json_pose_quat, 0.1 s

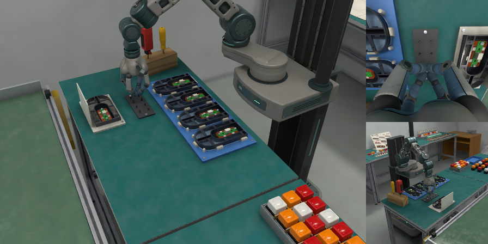R 530 -226 866, 0 0 -100, 68 -73 0, 8, tips 0 -14 156, 13 0 157, 0 13 157, -13 0 157. Base. Camera 936 941 1675, -37 -69 -62, -88 47 -1
{"arm": {"position": [0.530, -0.226, 0.866], "rotation": [0.000, -0.931, -0.365, -0.003], "gripper": 0.008, "thumb": [0.000, -0.014, 0.156], "index": [0.013, 0.000, 0.157], "middle": [0.000, 0.013, 0.157], "ring": [-0.013, 0.000, 0.157]}, "base": [0.000, 0.000, 0.000]}

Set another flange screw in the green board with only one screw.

{"arm": {"position": [0.493, -0.212, 0.867], "rotation": [0.001, -0.931, -0.365, -0.002], "gripper": 0.006, "index": [0.012, 0.000, 0.156], "middle": [0.000, 0.012, 0.156], "ring": [-0.012, 0.000, 0.157]}}
